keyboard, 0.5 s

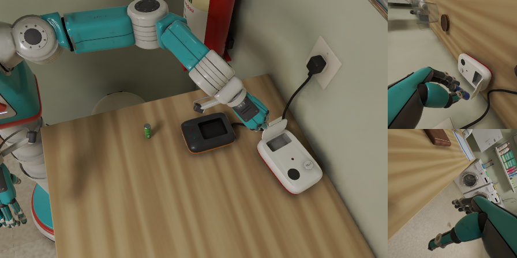R -274 574 173, 0 100 0, 33 0 -94, 63, tips 10 -8 81, 14 69 82, 3 70 83, -8 70 80, -19 69 68. L 165 540 341, 49 77 40, -54 -9 83, 8, tips 11 -22 82, 14 -40 83, 1 -40 83, -7 -27 44, -14 -26 40. Camera 678, 6 86 50, 100 -7 0

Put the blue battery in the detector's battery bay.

R> a1 f26 L> f1 x8
